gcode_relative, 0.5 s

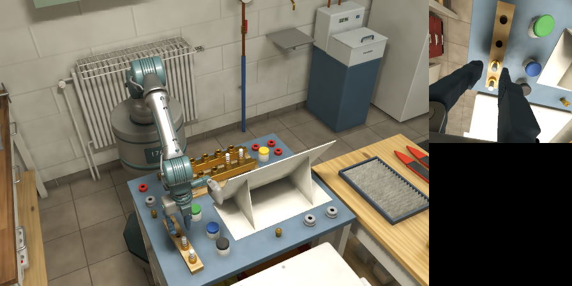R 721 -93 984, -2 0 -100, 4 100 0, 35. Base. Camera 1512 -313 1973, -72 31 -63, 43 90 -5

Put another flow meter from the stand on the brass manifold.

G91 G1 X7.6 Y-0.1 Z-12.2 A0.0 B-0.5 C2.7 S34.7
